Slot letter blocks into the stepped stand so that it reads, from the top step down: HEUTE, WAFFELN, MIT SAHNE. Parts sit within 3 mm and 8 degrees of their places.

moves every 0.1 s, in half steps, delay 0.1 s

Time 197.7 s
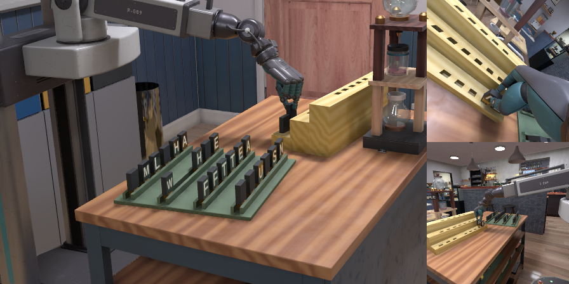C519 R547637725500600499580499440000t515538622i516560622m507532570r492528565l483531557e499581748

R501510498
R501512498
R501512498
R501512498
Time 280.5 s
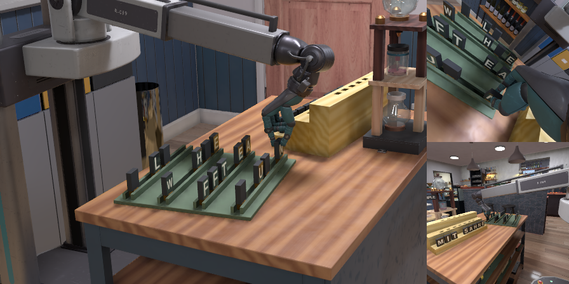C519 R534644674507599488408510537000t515539621i516562622m506535584r492531576l482532567e538587687

Rm500498496r500499496l502500496
Rm500498496r500499496l501499496
Rm500499496r500499496l501499496
R501496498m500499496r500499496l500499496
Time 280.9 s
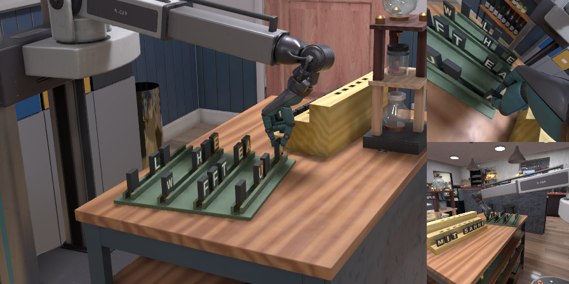C519 R534644674507599488408510537000t515539621i516562622m506533581r492530572l484531562e538587687

R501488498m501499496r500499496
R500468500m501499496r500499496
R500442500500496500500m500499496r500499496l500501499
R503420507498486499500m500499496r500500496l500501499
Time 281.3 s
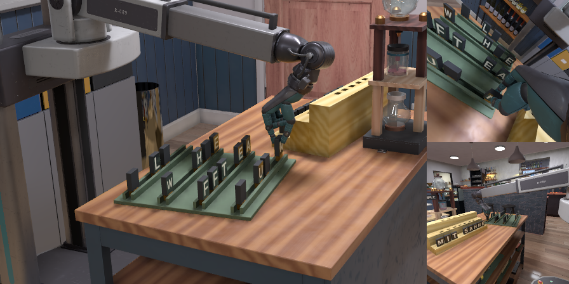C519 R534640674507599488408511537000t515539621i516562622m507533577r492528568l483530559e538582688

R507408515497472498500m500499496l500501499
R513414524497452500500
R520436531501434506500t502515494m500500497r500501498
R527464538501420506500
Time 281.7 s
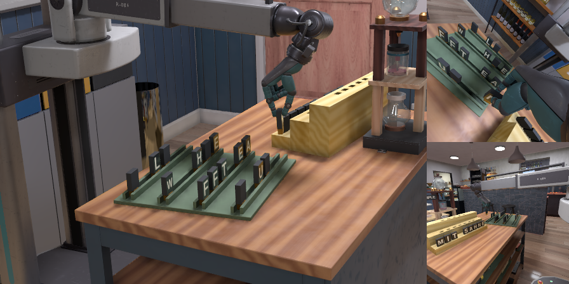C519 R536622678510599490401511511000t515539621i516562622m507532573r492528565l483531557e538567699

R528484544499410504500
R528496547498406503500
R528500547499406502500
R530500545499406502500
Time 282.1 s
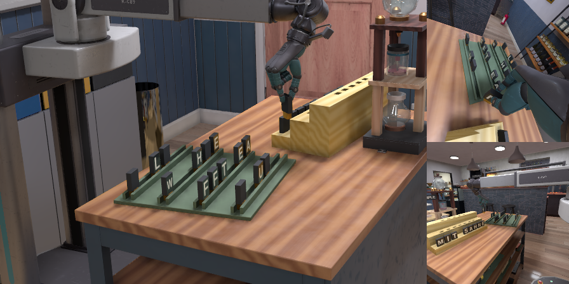C519 R542618688511599497415508448000t515540621i516562622m507532571r492529564l483531557e535565720

R530502545499404502500
R530502545497406500500
R528502547497404500500
R528500547498404499500
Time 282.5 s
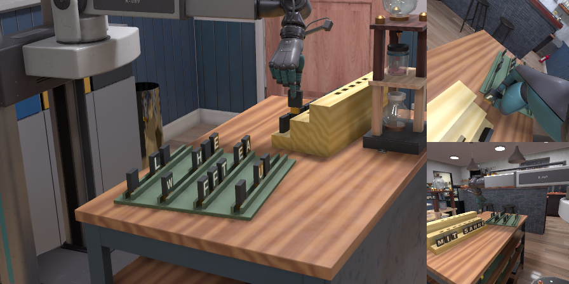C519 R549618698509600504469506405000t515540621i516562622m507532571r492529564l483531557e524566734

R530500545500404497500
R530502545500406497500
R530502545498406496500
R527500541498416496500
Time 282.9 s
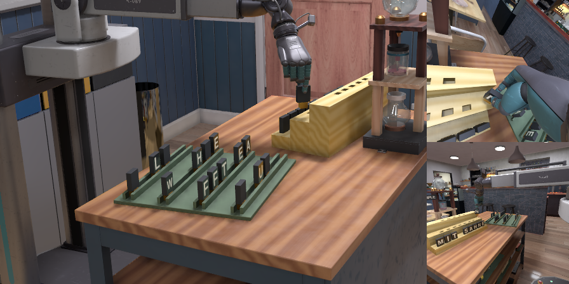C519 R554618708504600507538505408000t515540621i516562622m507532571r492529564l483531557e514566738

R523500533500428497500
R517508524501446498500
R511520515502464497500
R507526507502482497500
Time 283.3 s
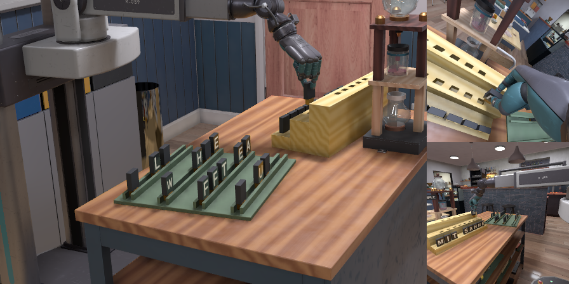C519 R559619715501600508576504435000t515540621i516562622m507532571r492529564l483531557e511567736

R504522501501492498500
R501514498
hold
hold
